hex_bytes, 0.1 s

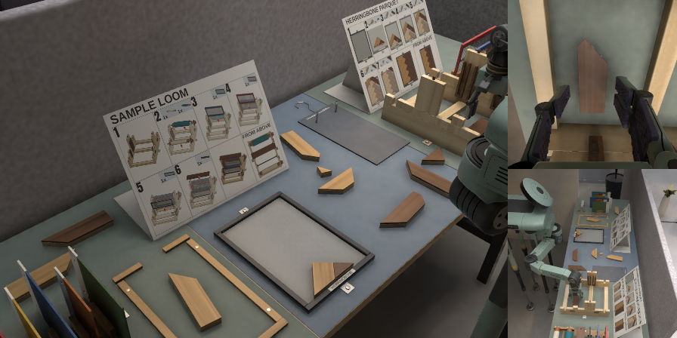R 666 802 1276, 0 100 0, -71 0 70, 62. Base. Camera 1677, 0 62 79, 100 0 0

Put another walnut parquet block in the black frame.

8057FE8538008008007AD800800800
